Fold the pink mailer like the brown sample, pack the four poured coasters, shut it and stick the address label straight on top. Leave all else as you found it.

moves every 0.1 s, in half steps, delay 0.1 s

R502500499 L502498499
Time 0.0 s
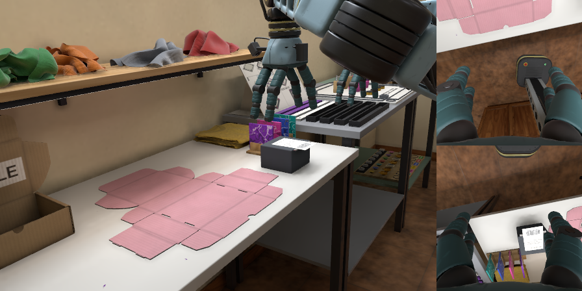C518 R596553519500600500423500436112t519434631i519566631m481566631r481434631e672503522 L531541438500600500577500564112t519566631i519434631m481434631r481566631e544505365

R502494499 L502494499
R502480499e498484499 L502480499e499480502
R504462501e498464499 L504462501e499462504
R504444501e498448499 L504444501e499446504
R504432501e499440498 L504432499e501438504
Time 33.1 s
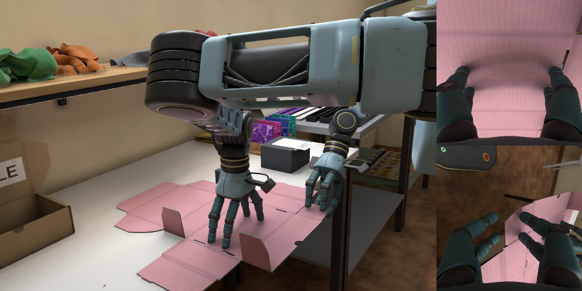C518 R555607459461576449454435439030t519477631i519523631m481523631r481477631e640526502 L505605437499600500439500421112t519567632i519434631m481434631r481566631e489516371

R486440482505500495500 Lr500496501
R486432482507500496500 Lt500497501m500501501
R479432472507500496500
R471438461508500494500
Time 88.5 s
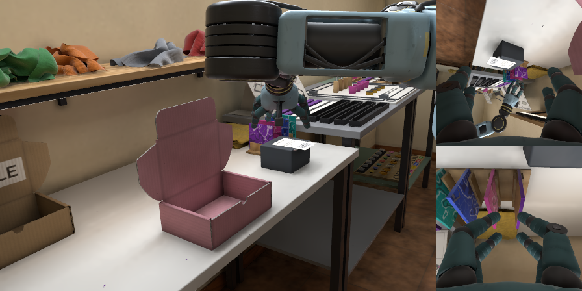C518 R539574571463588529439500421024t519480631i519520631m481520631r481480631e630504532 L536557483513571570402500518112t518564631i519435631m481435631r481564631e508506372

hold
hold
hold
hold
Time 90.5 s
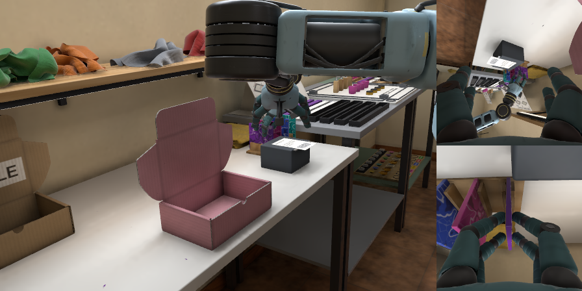C518 R534587568464588530436500423006t519489631i519511631m481511631r481487631e623511530 L536557484513571569402500518112t518564631i519435631m481435631r481564631e508506373

R503492497t500499500i500499500m500500499r500504501
R509448490495498503500m500501499r500504500e515470506
R516398479490494506500t500505498i500493497m500494498r500504498
R533368455479486511500t500511496i500486494m500485495r500510495
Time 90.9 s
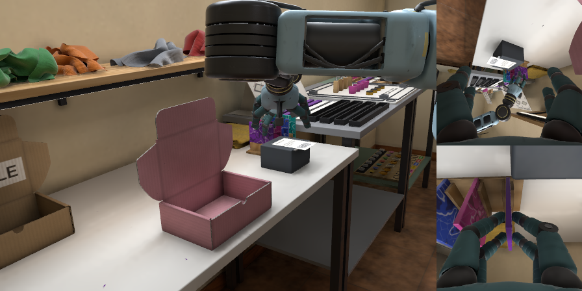C518 R535584568463588529437499422006t519489631i519510632m481511631r481490632e624510530 L536557484513571569402500518112t518564631i519435631m481435631r481564631e508506373

R549366426467478516500t500515494i500480490m500479491r500517491
R563396395459472520500i500479489m500480490r500519490
R570428369455470521500
R572456352453470521500e616512508
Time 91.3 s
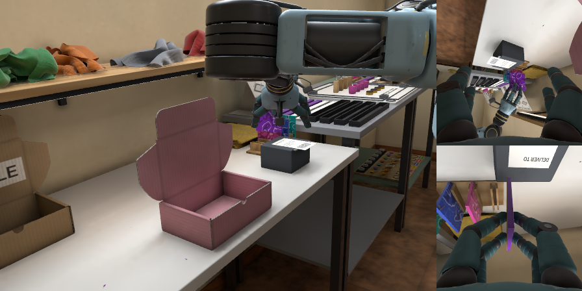C518 R542565556454588510446481418001t519492631i519509631m481508631r481490631e639503534 L536557484513571570402500518112t518564631i519435631m481435631r481564631e508506373

R571470341453470523500e605518501
R556480337453468523500
R533486337453468523500
R490496342453468523500
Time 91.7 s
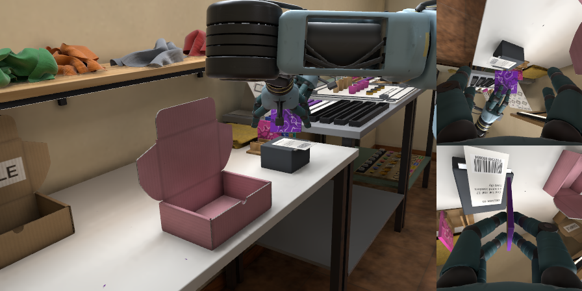C518 R551561531444581481464455418001t519491631i519509631m481508631r481490631e657505534 L536557484513571569402500518112t518564631i519435631m481435631r481564631e508506373

R451506348453468521500
R432510366458472520500e428536506
R434510389463478515500e427534503
R455506426474486512500
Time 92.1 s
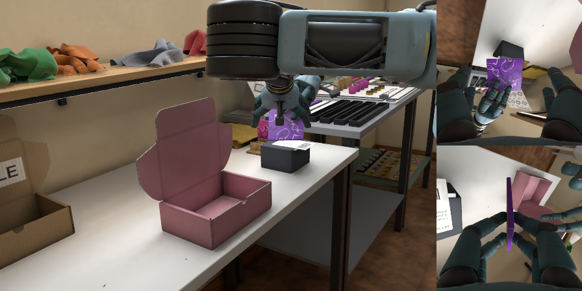C518 R545561508442567454482434427001t519491631i519509631m481508631r481490631e654510535 L536557484513571569402500518112t518564631i519435631m481435631r481564631e508506373

R476502458
hold
hold
hold
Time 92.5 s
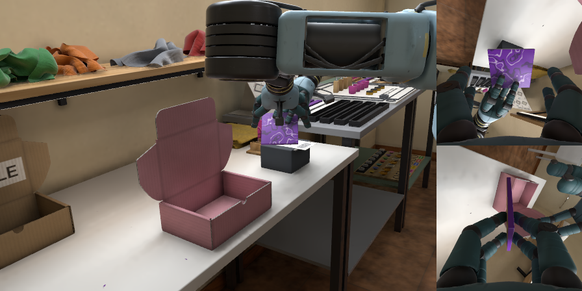C518 R540562501441560446488427432001t519491631i519509631m481508631r481490631e648513535 L536557484513571569402500518112t518564631i519435631m481435631r481564631e508506373

hold
L502522517
L503542536
L505552545500502500500
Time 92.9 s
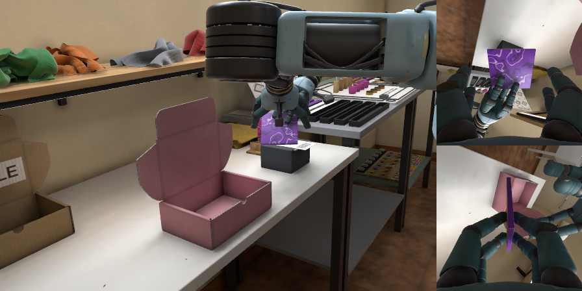C518 R540562500441560445488427433001t519491631i519509631m481508631r481490631e647513535 L536558485513571569402500518112t518564631i519435631m481435631r481564631e508507373

L505550543
L504540532
R503498497 L504530524
hold
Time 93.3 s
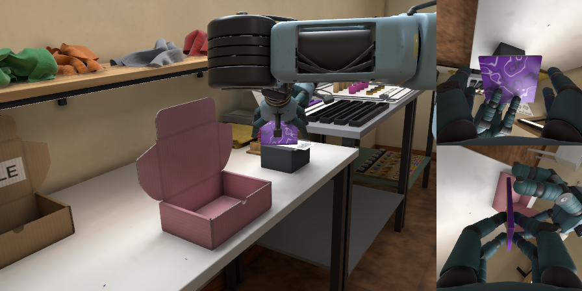C518 R540562501441560445488427433001t519491631i519509631m481508631r481490631e647513535 L537566492513571569402500519112t518564631i519435631m481435631r481564631e508510381

hold
hold
Lt500494501i500505500m500505500r500495500
hold
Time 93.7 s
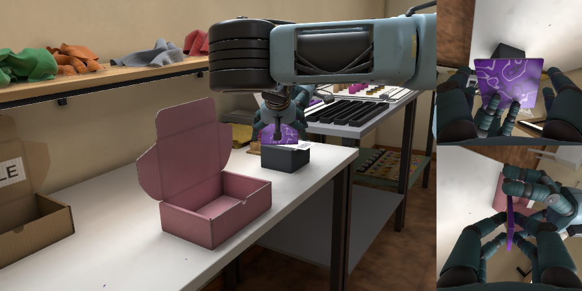C518 R540562501441560445488427433001t519491631i519509631m481508631r481490631e648513535 L537568493513571569402500519112t518564631i519436631m481435631r481564631e508512383

Rr500518491 Lt500494500r500495500
Lt500496500i500504500m500504500r500496500
Lt500496500i500504500m500504500r500496500
Lt500495500i500504500m500504500r500496500
Li500504500m500504500r500496500
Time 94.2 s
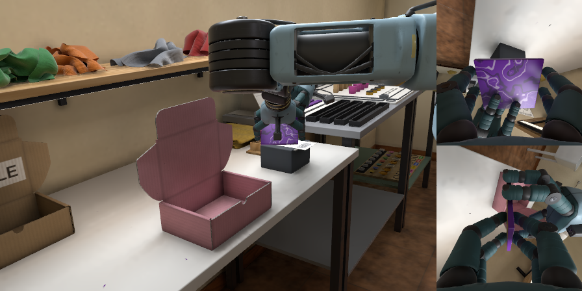C518 R540562501441560445488427433001t519491631i519509631m481508631r481490631e648513535 L537568493513571569402500519095t518555631i519444631m481443632r481556631e508512383

Lt500496500i500504500m500504500r500496500
Lt500501500i500499500r500496500
Lt500498500i500503500r500497500
Lt500492501i500512502m500510502r500489502
Lt500486501i500521502m500519502r500481502
Lt500484501i500523501m500522501r500477501
hold
L502500499
Li500521501
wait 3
Rm500480489r500517491
hold
hold
Rt500507497i500489495m500490495r500509496
R502496501t500501500i500501500m500501500r500501500
R504494501t500498500i500502500m500502500r500498500
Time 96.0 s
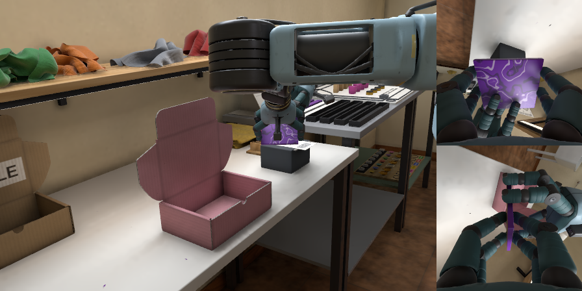C518 R540562501441560445488427433002t519491631i519509631m481508631r481490631e648513535 L537568493513571569402500519089t518552631i519447632m481447632r481553631e508512383

R509488506t500496500i500504500m500504500r500496500
R531468525t500489500i500510500m500510500r500490500
R553448551502500499500t500489500m500510500r500489500 L496500493498496499500
R568452588516508494500t500493500r500494500 L470502465481474493500
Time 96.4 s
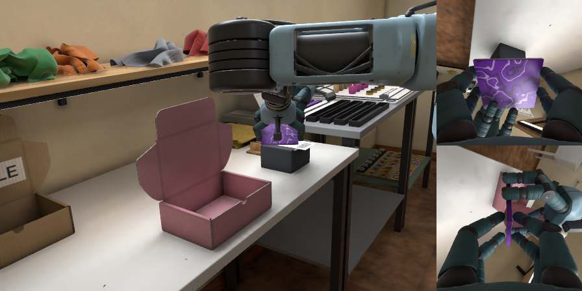C518 R543559503441560445488427433016t519484631i519516632m481515631r481484631e650513535 L537568493513571569402500519089t518552631i519446632m481447632r481553631e508512383

R568470619530516487500t500498500e562470494 L441506433462450486500e498474475
R554492638540524482500m500501500e541468494 L415510407447430480500e498466468
R533510647545528477500i500500499 L404512394442422478500e500464475
R510530651548530475500 L397516388438418477500
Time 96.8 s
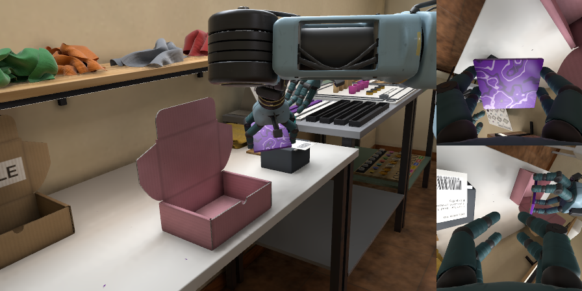C518 R552555522441570460478439424025t519479631i519521632m481520631r481479631e660509534 L528569483503582557401509492089t518552631i519446632m481447632r481553631e508509380

R488546654550530476500 L397516388436416477500
R476554655552530476500 L395514388434414476500
R468558653552530476500 L399516390435418479500
R466558652552532476500e407490498 L408534403445430481500e500500515
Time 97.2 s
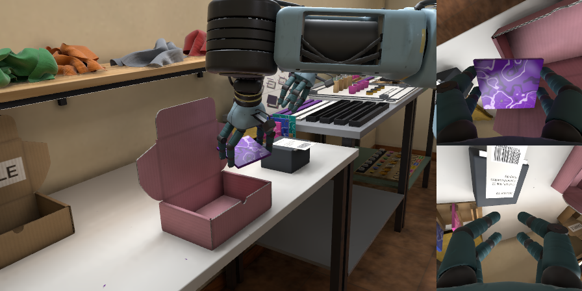C518 R551562547447584489459463416024t519479631i519520631m481520631r481479631e655507535 L511573465496597525416510446089t518552631i519446632m481447632r481553631e508505376

R467558648551532478500e398494494 L422560419456444486500e499514518
R471550633546528481500 L443596443472464490500e499534520
R475542609541522484500 L462620465e500546525
R485526573528514489500 L480622482
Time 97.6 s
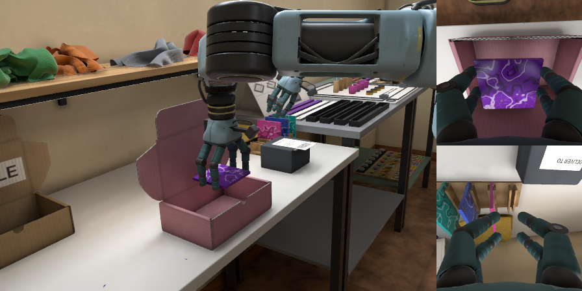C518 R546572570458589518443490418025t519479631i519520631m481520631r481479631e641506534 L499583453500600502436501423089t518552631i519446632m481447632r481553631e508507378

R492514539518508494500 L492610490
L498584493
R501500504504502499500 L501562496
L502538499
